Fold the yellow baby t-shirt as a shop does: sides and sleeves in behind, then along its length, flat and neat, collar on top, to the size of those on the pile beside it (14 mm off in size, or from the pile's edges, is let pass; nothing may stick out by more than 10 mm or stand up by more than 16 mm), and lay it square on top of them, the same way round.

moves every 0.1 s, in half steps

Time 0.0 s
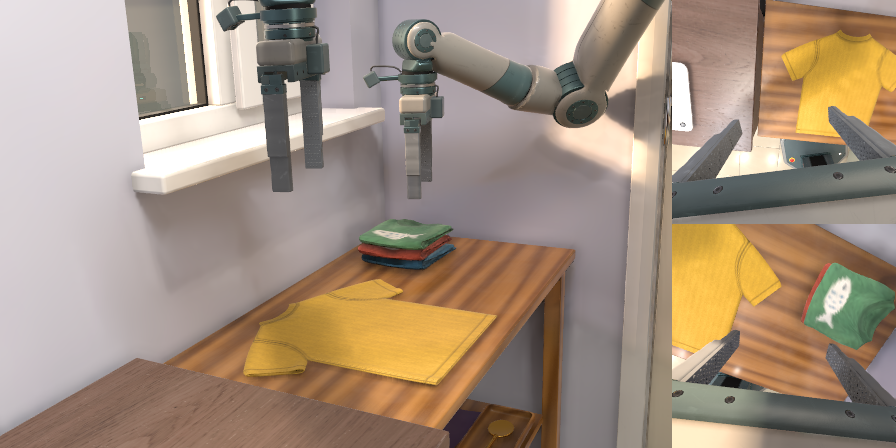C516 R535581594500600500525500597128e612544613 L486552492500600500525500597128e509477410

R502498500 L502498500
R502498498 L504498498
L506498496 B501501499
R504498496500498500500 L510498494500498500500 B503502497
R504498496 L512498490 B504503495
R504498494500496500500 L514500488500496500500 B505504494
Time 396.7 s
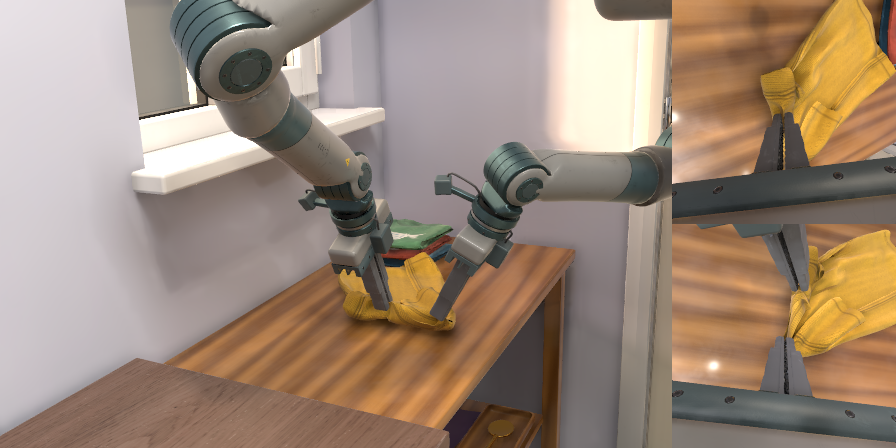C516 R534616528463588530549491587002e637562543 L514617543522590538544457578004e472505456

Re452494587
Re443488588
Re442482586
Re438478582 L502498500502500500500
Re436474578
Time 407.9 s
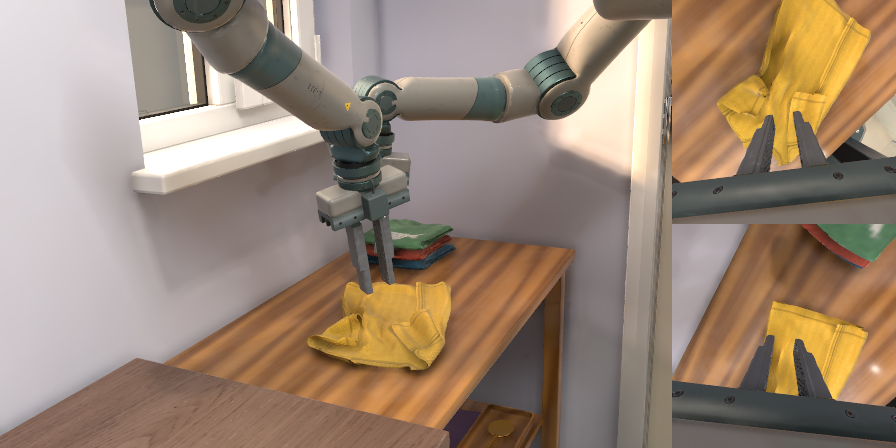C516 R508603574489599503599511495029e597537595 L511602525511597519587481545028e465487455

R487510538500520496500 L514502508
R489510534500518496500 L514502508500504502500
R491508530500516498500 L512502506500504502500
R493506524500512498500 L510502506
R496502516500508500500
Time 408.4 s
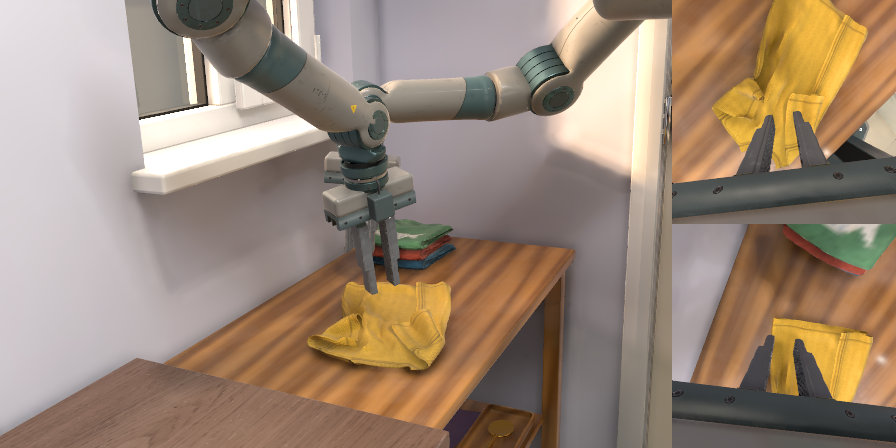C516 R505606581493600504598508482029e594534595 L513603527510598519589483542028e465489458

hold
hold
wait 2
R502500502 L504498500498494500500
R500504502 L506498502496486500500
R498506504 L508498506494478498500
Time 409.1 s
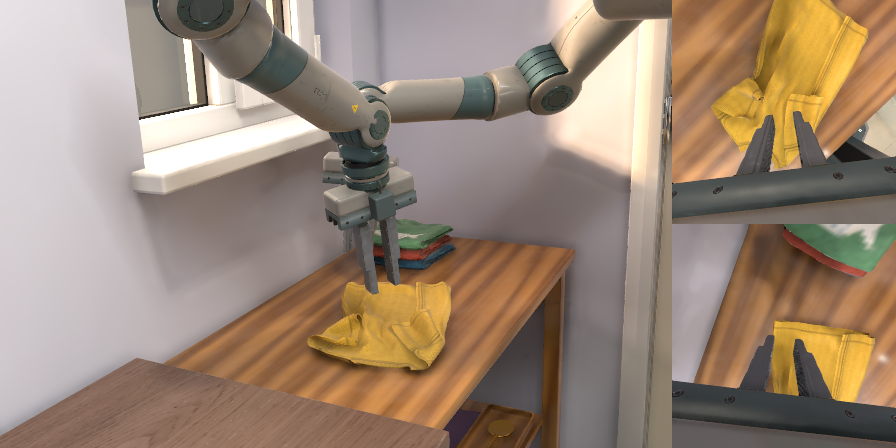C516 R505606582492600504598508480029e594534595 L513603527510598518588483544028e465489459

R496508504500500498500 L510500508492470498500e502512516
R496510506 L508500508492466498500e501510520
R496512506498502498500 L510502508490462498500e503516520
R496514506 L510502510490458498500e505520518
R496514506 L512504510490456498500e507524518
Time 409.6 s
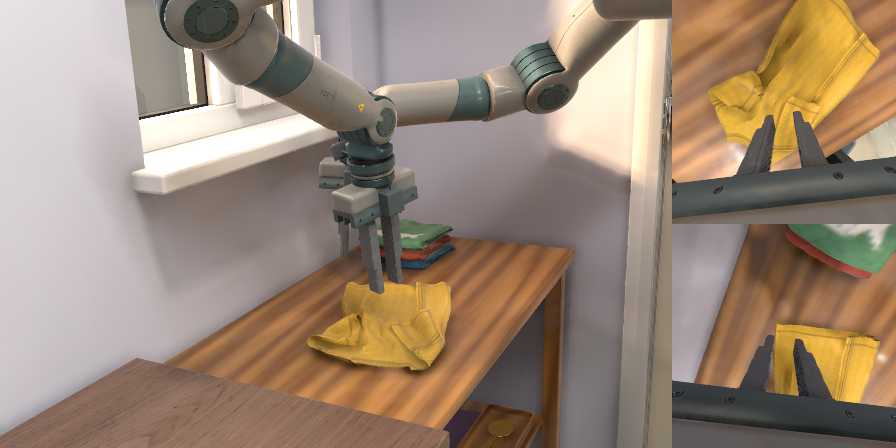C516 R503609583494600504598507480029e592533593 L514604529508599514574485565028e466492462

R494516506 L512506510490454498500
R496518506 L512506512490452498500
R496518504500502500500 L514508512490452498500
R498520504 L512510512492452500500
R498520504 L512512512492452500500
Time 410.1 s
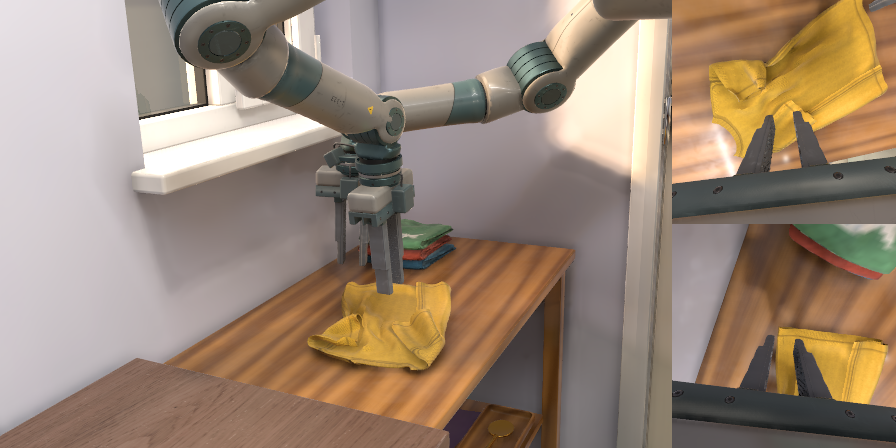C516 R502612584494600504598507479029e590533592 L516605531506599510551489585028e468498465

R498522504498500498500 L512514510492452502500
R500522502 L512514510492454502500
R500520502 L514516510492456502500
R502520500 L512518510494458502500
R502520502 L512522510494460502500
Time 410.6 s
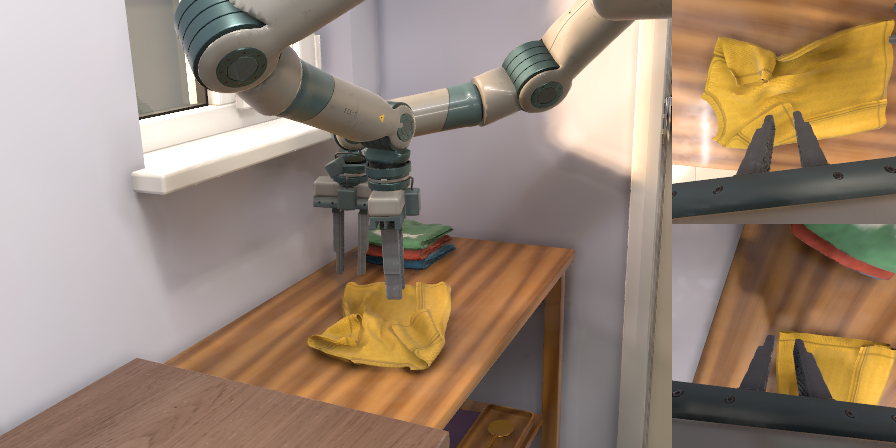C516 R501618585495600503598505479029e587532589 L518609533503600505517495598028e471505469

R502522500 L512530510494464502500
R502520500 L512536508496466502500
R504520500 L510542508496470502500e517532521
R502518500 L510544506496472502500
R504516500 L508542506496476502500
